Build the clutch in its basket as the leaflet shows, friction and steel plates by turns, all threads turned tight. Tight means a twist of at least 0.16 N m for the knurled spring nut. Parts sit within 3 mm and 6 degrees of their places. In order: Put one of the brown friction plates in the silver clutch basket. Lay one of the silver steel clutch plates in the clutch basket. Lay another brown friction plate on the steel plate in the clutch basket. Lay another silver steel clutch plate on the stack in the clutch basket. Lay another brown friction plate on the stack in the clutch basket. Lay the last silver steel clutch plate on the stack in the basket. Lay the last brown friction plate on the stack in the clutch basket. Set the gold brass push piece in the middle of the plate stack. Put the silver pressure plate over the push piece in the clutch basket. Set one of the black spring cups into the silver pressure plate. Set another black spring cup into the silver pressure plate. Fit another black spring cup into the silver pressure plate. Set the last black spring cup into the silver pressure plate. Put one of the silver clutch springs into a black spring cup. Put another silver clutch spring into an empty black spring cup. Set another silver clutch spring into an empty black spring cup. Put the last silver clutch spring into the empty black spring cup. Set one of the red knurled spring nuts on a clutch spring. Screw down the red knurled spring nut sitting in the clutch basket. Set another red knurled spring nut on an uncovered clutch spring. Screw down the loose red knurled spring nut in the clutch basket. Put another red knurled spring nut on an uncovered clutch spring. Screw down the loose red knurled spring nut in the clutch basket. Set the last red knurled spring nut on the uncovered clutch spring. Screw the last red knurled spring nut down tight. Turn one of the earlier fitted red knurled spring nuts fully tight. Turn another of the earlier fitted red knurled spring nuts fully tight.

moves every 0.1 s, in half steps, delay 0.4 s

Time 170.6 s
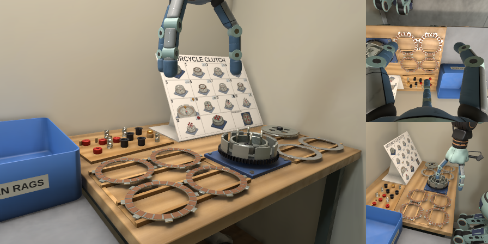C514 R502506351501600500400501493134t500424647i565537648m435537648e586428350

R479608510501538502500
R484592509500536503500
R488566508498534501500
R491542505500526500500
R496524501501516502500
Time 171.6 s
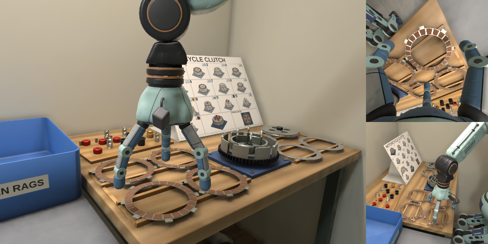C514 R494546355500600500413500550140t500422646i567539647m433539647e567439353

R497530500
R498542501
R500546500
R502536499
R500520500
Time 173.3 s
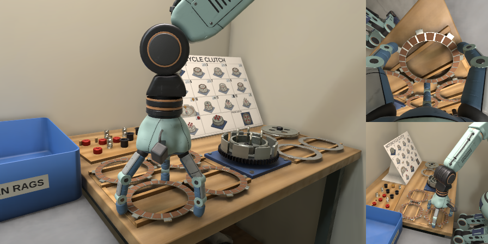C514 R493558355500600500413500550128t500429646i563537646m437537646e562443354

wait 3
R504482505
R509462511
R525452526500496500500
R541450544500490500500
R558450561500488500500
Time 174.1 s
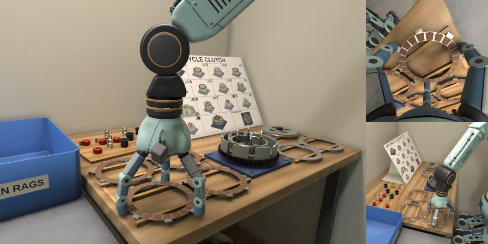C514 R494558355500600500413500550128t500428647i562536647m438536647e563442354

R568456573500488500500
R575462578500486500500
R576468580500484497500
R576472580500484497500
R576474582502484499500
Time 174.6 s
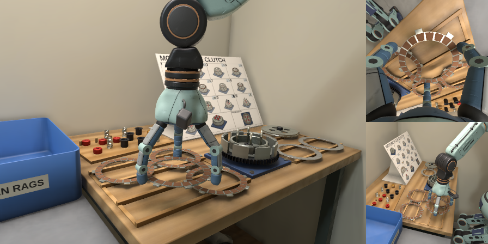C514 R504545366499600500410499544128t500428647i562536647m438536647e577434357

R577476584502484499500
R579480583502484499500
R579482583502486499500
R575486581502486499500
R560492564502486499500
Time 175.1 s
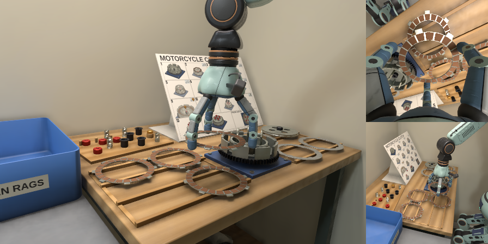C514 R524537387499600500405500530128t500428647i562536647m438536647e593428359

R542496546502488499500
R525502529502492499500
R513504515502494499500
R507502508
R501500502
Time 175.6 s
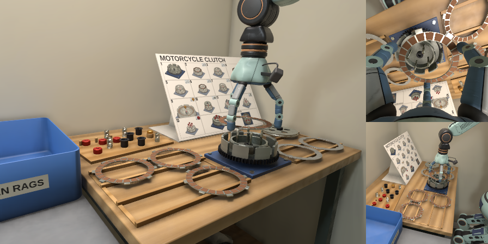C514 R543533407499600500401499517128t500428647i562536647m438536647e600426360

hold
hold
R500512500
R502524499
R502532499499500498500
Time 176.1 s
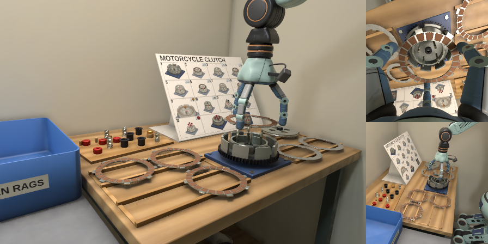C514 R546534410500600500401500513128t500428647i562536647m438536647e600426360

R500536500
R500532500
R500520500
R502512499
R500506500
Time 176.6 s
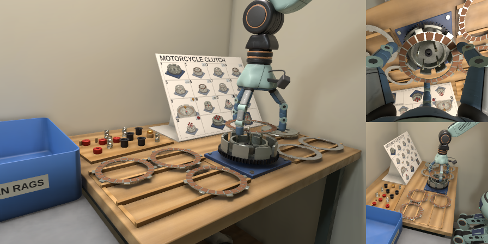C514 R546539410501600500401501513128t500428647i562536647m438536647e598428363

hold
hold
R500500500
hold
Rt500504501i494496501m506496501
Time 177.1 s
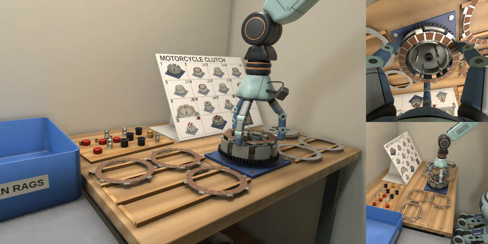C514 R546544410501600500401501513128t500428647i562536647m438536647e596428364

Rt500501500i498499500m502499500
Rt500499500i501501500m499501500
Rt500497500i503502500m497502500
Rt500495500i504503500m496503500
Rt500495500i504502500m496502500
Rt500497500i502501500
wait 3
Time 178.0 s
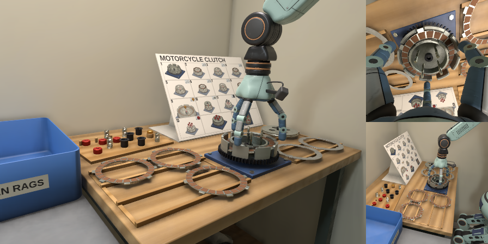C514 R546544410501600500401501513139t500423646i567539646m433539646e596428364

R500482500t500498500i502501500m499501500
R502462506500500503500
R509452526500504503500
R517454551500508500500
R527474577500512500500
R534498598500514500500
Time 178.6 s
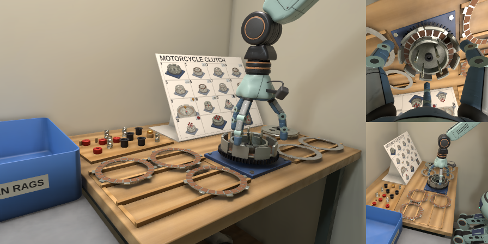C514 R546541410500600500401500513142t500420646i569540646m431540646e598427362

R536520603500514500500
R535534599502512499500
R534542598502512499500
R533546593502514499500
R526542573503514500500
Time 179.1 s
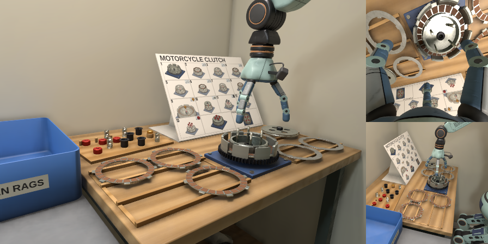C514 R552534428499600499403499522142t500420646i570541646m431540646e597431370

R516534549503512500500
R509522526503508500500
R503514513502504499500
R501508504
hold
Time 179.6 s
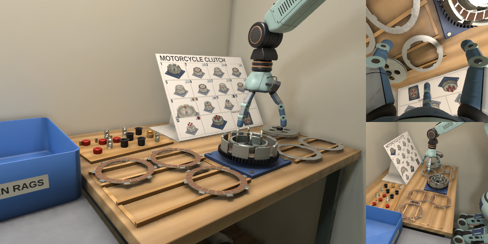C514 R560545451499600499406500534142t500420646i570540646m431540646e594440385

R500500500
hold
R500502500500502500500
R503514497500504500500
R505528496500508500500
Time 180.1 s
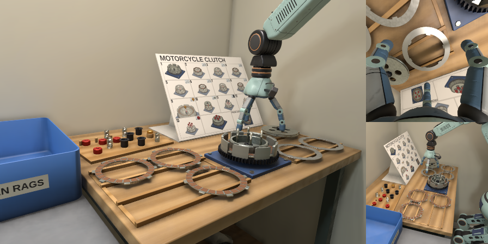C514 R561548454500600500407500537142t500420646i570540646m431540646e593441387

R502540499
R500544500
R500534500
R500518500
R502510499
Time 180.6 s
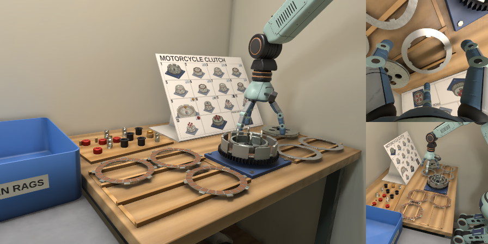C514 R562553454500600500409500540142t500420646i570540646m431540646e592443389

hold
hold
hold
Rt500513500i489494500m511493500
hold
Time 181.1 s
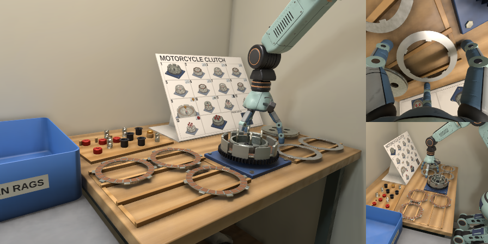C514 R562558453500600500408500540142t500420646i570540646m431540646e592445391

Rt500511500i490494500m511494500
Ri500499500m501500500
Rt500498502i495497502m505497502
Rt500501502i492495503m508494503
Ri491495502m508494502
Rt500506500i491496501m508495501
R500500500
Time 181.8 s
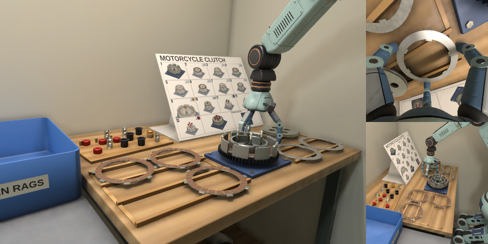C514 R562558453500600500408500540125t500431646i562536646m439536646e592445391

Ri492496501
hold
Rt500505501
hold
R499490498
R499472496
R494452484
R486440465500498500500
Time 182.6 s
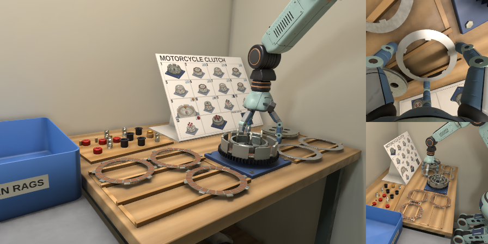C514 R562558453500600500408500540123t500429647i560534647m440533647e592444391

R476436444500496500500
R469436424500496500500
R464440412500496500500
R462448403500496500500
R461460402497494500500i493495501
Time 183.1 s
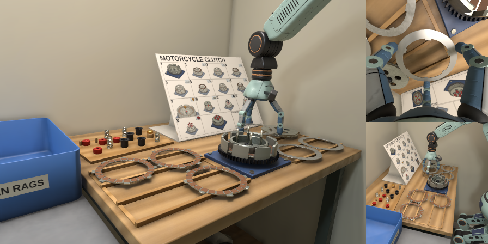C514 R559546446500600501408500539123t500429647i560534647m440533647e594437382

R459468400497494500500
R463480411
R473496431498496501500
R482508457
R492512481497498500500
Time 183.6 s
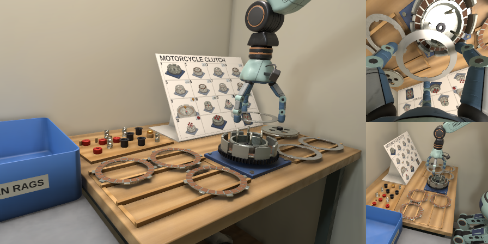C514 R549533421500600501406500535123t500428647i561534647m441533647e599428364

R496510493
hold
R500502500
Rm507495501
hold
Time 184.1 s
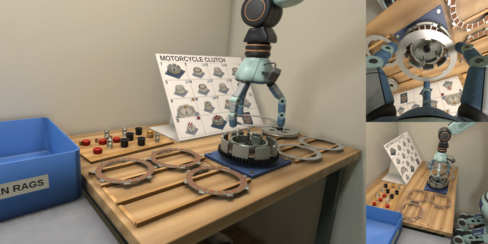C514 R545534410500600500406500533123t500428647i561534647m441533647e600427361

R500506500
R498516501
R498526501
R500534500
R500532500
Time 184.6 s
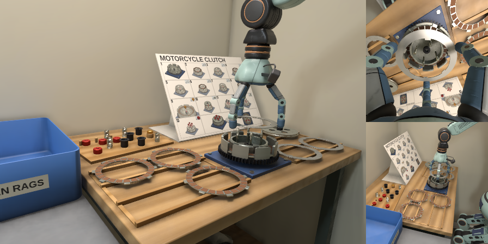C514 R544534410500600500406500533123t500428647i561534647m440533647e599427361

R500524500
R500516500
R501508502
R501504502
hold
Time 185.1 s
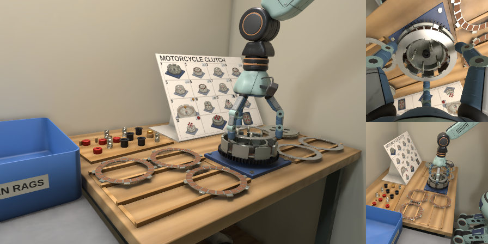C514 R544542410500600500406500533123t500428647i561534647m440533647e596429364

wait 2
Rt500503501i496498501m503497501
Rt500499500i500500501m500500501
Rt500498500i502501500m498501500
Rt500496500i504502500m497502500
Rt500495500i504503500m495504500
Rt500497500
Rt500500499
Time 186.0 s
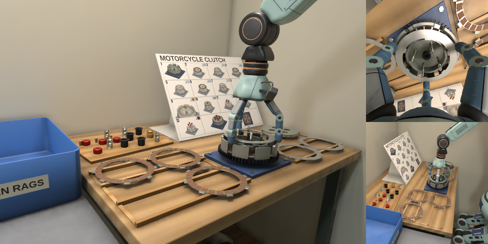C514 R544544411500600500406500533126t500427647i561534647m439533647e596429365

Rt500502500i500501500
Rt500501500
hold
hold
R494488490t500495500i505503500m495504500
R485478476502500499500t500494500
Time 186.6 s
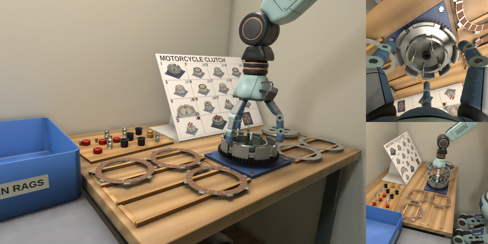C514 R544544411500600500406500533136t500424647i566538647m434537647e596429365

R469480455502504499500
R455492436500508500500i501501500
R444500419500510500500
R438504409500512500500
R438512406498514501500
R439522410498514501500
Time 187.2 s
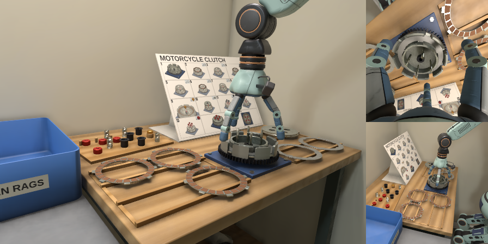C514 R538540402500600501407500536142t500418646i571541647m429541647e596428361

R451526431498512501500
R468526454498510501500
R485522476498508501500
R495518491
hold
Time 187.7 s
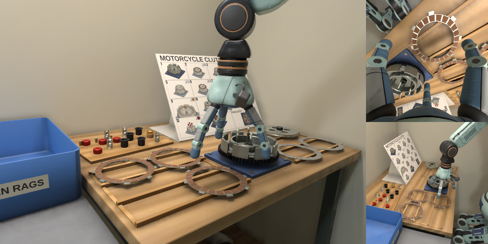C514 R523544379501600501411500546142t500418646i571541647m429541647e588429359

hold
R500500500
hold
R500502500
R500514500
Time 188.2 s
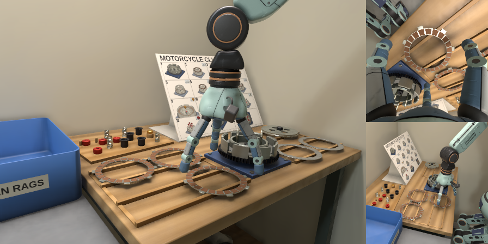C514 R521548376500600501413500549142t500418646i571541647m429541647e585430359

R502528499498502501500
R502540499
R502544499
R500534500
R498518501
R500508500
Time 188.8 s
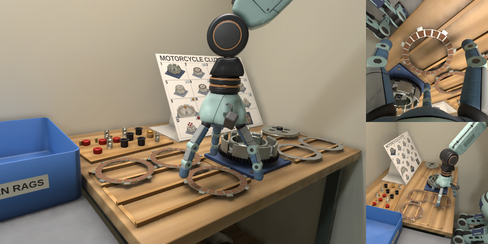C514 R521553375500600500414500550142t500418646i571541647m429541647e583432360

hold
hold
R500500500
hold
hold
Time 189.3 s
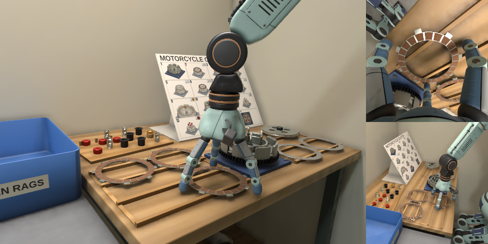C514 R521558375500600500414500550142t500418646i571541647m429541647e579434361

Rt500513500i490494500m511494500
hold
Rt500511499i491495499
Rt500503500i498499500m498501499
Rt500499502i496498502m503497502
Rt500501502i493495503m507495503
Ri494496502
Rt500506501i493496501m508496501
hold
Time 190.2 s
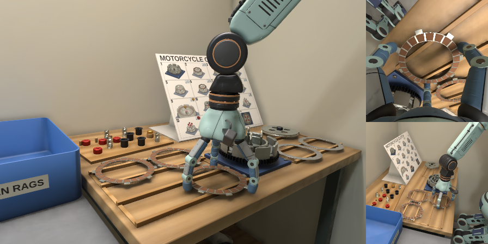C514 R521558375500600500414500550129t500428646i563537646m437537646e579434361

hold
hold
R500482500
R500460500499502498500
R504436505500508500500
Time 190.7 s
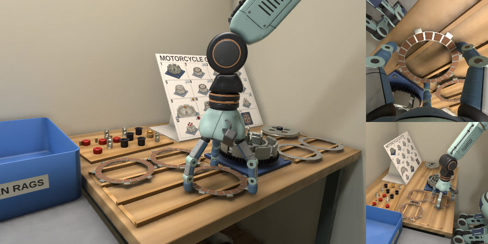C514 R521558375500600500414500550128t500427647i562535647m438536647e579434361

R510424515500514500500
R527422538502516499500
R541428560502518499500
R554444575500522500500
R562462584499522498500
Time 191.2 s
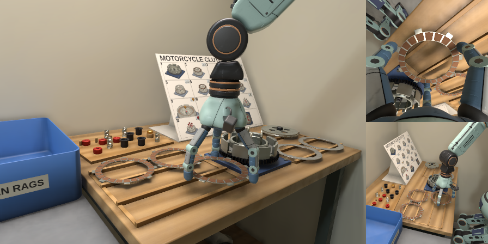C514 R521548376500600500416500554128t500428647i562536647m438536647e587430359

R564480590499522498500
R563492588502522499500
R551500569502520499500
R536506548502516499500
R520510530502512499500
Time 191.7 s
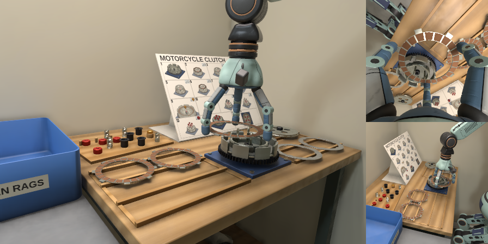C514 R535533394500600499427500568128t500428647i562536647m438536647e599426358

R512510516502508499500
Rt500504501i493495502m507495502
hold
hold
R498510501
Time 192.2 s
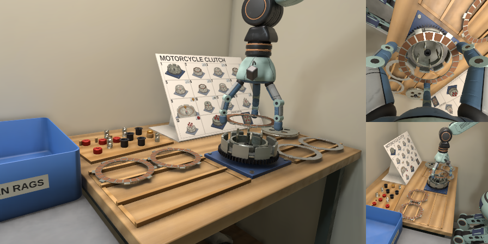C514 R545534408500600500438500579128t500428647i562536647m438536647e600426360

R501522502
R501532502
R500536500501500502500
R500530500
R500520500
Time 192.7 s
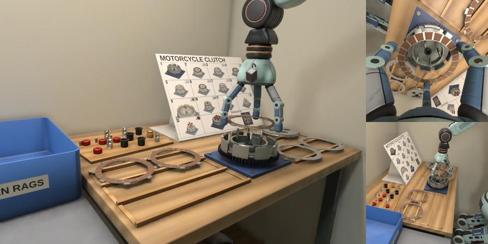C514 R545536409500600500439500579128t500427647i562535647m438535647e599427361

R500510500
R500506500
hold
hold
hold
